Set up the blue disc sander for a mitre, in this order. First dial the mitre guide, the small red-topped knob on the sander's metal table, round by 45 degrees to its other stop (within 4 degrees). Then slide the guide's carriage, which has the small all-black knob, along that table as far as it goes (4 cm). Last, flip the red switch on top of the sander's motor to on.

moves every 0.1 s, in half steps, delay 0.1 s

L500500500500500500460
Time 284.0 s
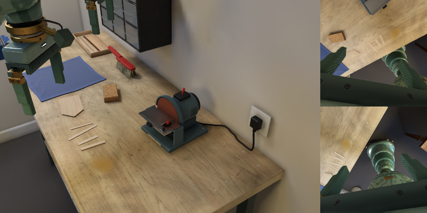C534 R437583390500600500476500403110e395535331 L454582482499600500476500403110e397548521

L509506495500498500460
L524518488500494500460e521508491
R499498498 L544536482500488500460e536516484
L562550475499484498473
L571560473500482497500
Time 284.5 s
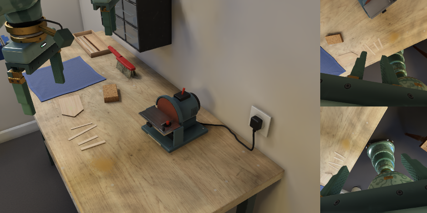C534 R437583390500600500476500403110e395535331 L461587479499600500482499402026e402550519

L572562471500482497500
L571564470500482497500
L570566471500482497500
L568568472500482497500
L566570474500482497500
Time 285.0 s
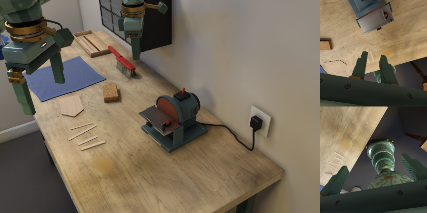C534 R437583390500600500476500403110e395535331 L480604472500600500499500400026e416553508

L563574476500482497500
L559576477499484496500
L555580478499484496500
L549586481500484497500
L537580485500486497500
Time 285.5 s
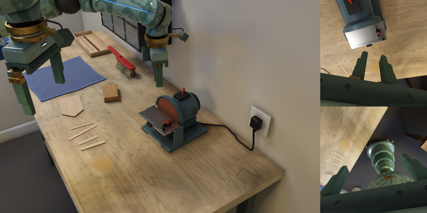C534 R437583390500600500476500403110e395535331 L496625465500600500515500401026e428563495

L525570490500490497500
L515554496500492497500
L507538499
L503522500500498497500
L500508500
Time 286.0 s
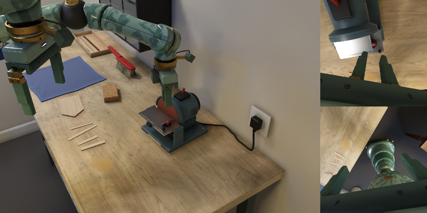C534 R437583390500600500476500403110e395535331 L501641464501600500522500403026e433572487

hold
hold
hold
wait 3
L502518499e501504494
L502542499500498497500e503514495
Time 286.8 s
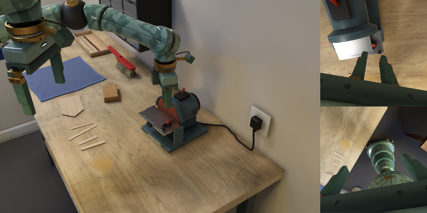C534 R437583390500600500476500403110e395535331 L501642464502600500522500403026e433573487

L502558499e505528493
L502562499e502530490
L500556500
L500544500
L499528498
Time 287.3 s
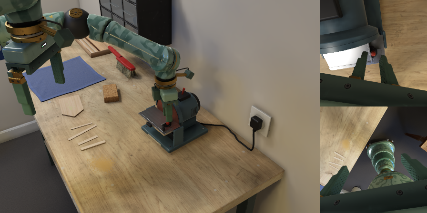C534 R437583390500600500476500403110e395535331 L501657464503600501523500403026e434579485

L498518501
L498508501
L499504498
hold
hold
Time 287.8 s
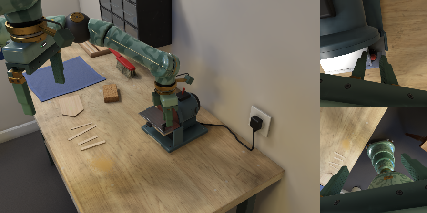C534 R437583390500600500476500403110e395535331 L501661463503600501523500403026e434582484

L498498501500500500474
hold
hold
hold
L500498497500498500500
L500498497500488500500
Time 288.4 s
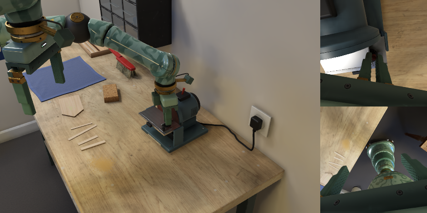C534 R437583390500600500476500403110e395535331 L501660464503600501523500403010e434582484

L499498498499478498500
L499498498499468498500
L499498498500462500500
L499498498500460500500
L499498498500460500500
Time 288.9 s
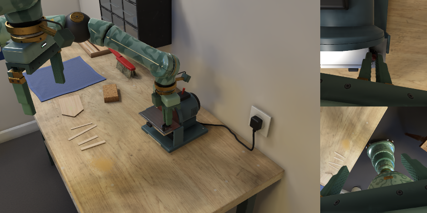C534 R437583390500600500476500403110e395535331 L501660464503600501544500410010e434582483

L499498498500460500500
L499498498500460500500
L499498498499460498500
L499498498499460498500
L499498498500462500500
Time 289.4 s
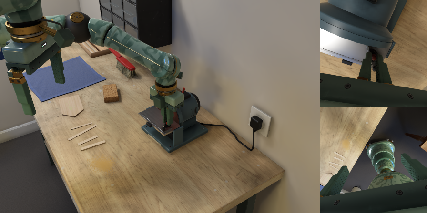C534 R437583390500600500476500403110e395535331 L501661464502600503574500432010e435581482

L499498498500464500500
L499498498500470500500
L499498498500478500516e498506501
hold
L498500501500496500500
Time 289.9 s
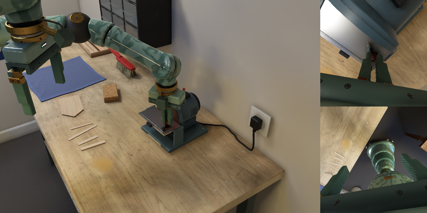C534 R437583390500600500476500403110e395535331 L501660463501600503590500457024e435582481

L498500501
L498498501
L497488500497504497500
L493478498496508495500
L479476497492516491500
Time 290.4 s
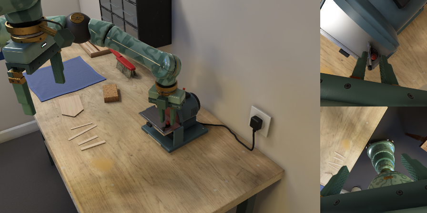C534 R437583390500600500476500403110e395535331 L501660463502600503591500458026e434581483

L461480493488522489534
L454488491487526487500
L455498490487526487540
L470504491490518490538
L482504494493512495500
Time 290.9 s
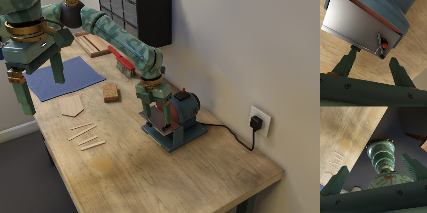C534 R437583390500600500476500403110e395535331 L492656462512599492580486442070e427576500

L492504496497506497500
hold
L498500501
hold
hold
hold
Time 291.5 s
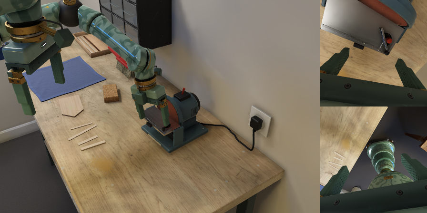C534 R437583390500600500476500403110e395535331 L490657461514598489576482438098e425576503

L498516501
L500530503
L500532503
L500526500500500500490
L499516498
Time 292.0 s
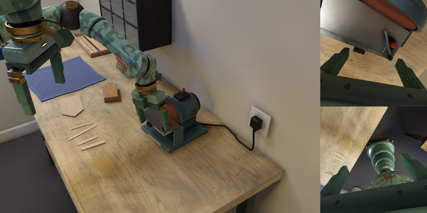C534 R437583390500600500476500403110e395535331 L490662462514598489576482438098e425579502

L499504498500500500486
L498498501499498498500
L500496500499498498490
L498496501499498498500
L498496501497498497490
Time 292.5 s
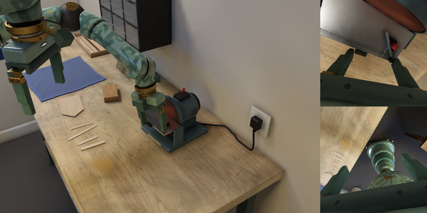C534 R437583390500600500476500403110e395535331 L489664462514598489577482439080e425580502

L498496501497496497500
L500496500497496497490
L498496501497496497500
L500496500496496495490
L498496501496496495500
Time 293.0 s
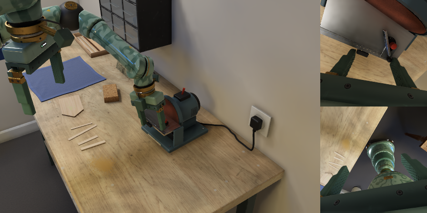C534 R437583390500600500476500403110e395535331 L489664463516598488579480442072e424580504

L500496500496496495490
L498498501497496497500
L498498501499496496490
L498496501498494494500
L498496501496494495490
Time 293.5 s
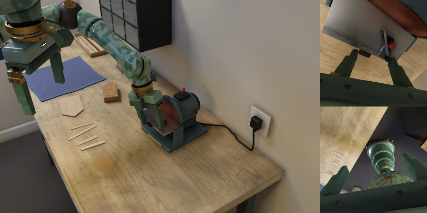C534 R437583390500600500476500403110e395535331 L488664464519597488581478445064e423579506

L497498500496494495490
L497498500496494495490
L498498501496492495490
L498498501496492495490
L498498501496492495490
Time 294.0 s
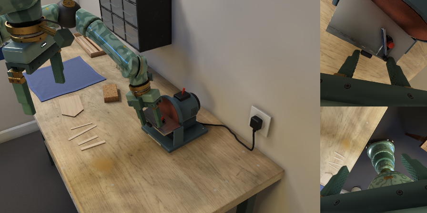C534 R437583390500600500476500403110e395535331 L487664465523597487583474451056e421579508

L497498500496492495490e495494507
L498498501498490494490
L498498501498490494500
hold
L499498498
